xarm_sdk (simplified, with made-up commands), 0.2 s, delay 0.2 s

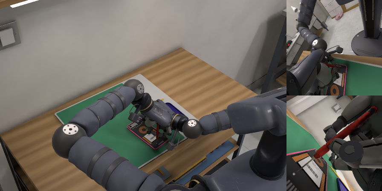R 608 68 836, 73 24 -64, 46 51 73, 0, tips 35 65 102, 20 42 63, 5 40 64, -10 38 59, -22 37 55. L 468 72 856, 5 3 -100, 51 86 5, 0, tips 19 -34 106, 20 -54 108, 7 -46 62, -10 -43 56, -22 -42 51. Base. Camera -283 470 1796, 69 -31 -66, -39 -92 2
right.set_servo_cartesian([608.3, 68.1, 835.9, 131.3, 15.3, 121.3])
right.set_gripper_position(0)
right.move_thumb(34.6, 65.1, 102.2)
right.move_index(20.1, 42.3, 63.3)
right.move_middle(5.4, 40.3, 64.3)
right.move_ring(-9.7, 38.0, 58.8)
right.move_little(-22.0, 37.3, 54.5)
left.set_servo_cartesian([468.2, 71.6, 855.6, 177.3, 1.6, 149.0])
left.set_gripper_position(4)
left.move_thumb(18.6, -34.2, 106.3)
left.move_index(19.9, -53.9, 107.9)
left.move_middle(6.6, -45.5, 62.4)
left.move_ring(-9.9, -43.0, 56.3)
left.move_little(-22.3, -41.5, 50.8)
base.move(0.0, 0.0, 0.0)

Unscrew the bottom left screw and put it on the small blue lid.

right.set_servo_cartesian([608.3, 68.1, 836.0, 131.3, 15.3, 121.3])
right.move_thumb(34.5, 65.2, 102.2)
right.move_index(20.2, 41.8, 64.0)
right.move_middle(5.4, 40.0, 64.2)
right.move_ring(-9.7, 38.0, 58.7)
right.move_little(-21.7, 37.4, 54.7)
left.set_servo_cartesian([468.4, 71.7, 854.3, 177.3, 1.5, 152.5])
left.set_gripper_position(0)
left.move_thumb(17.8, -39.4, 103.2)
left.move_index(20.2, -47.5, 104.4)
left.move_middle(6.6, -45.0, 62.8)
left.move_ring(-9.9, -43.0, 56.6)
left.move_little(-21.7, -41.6, 51.7)
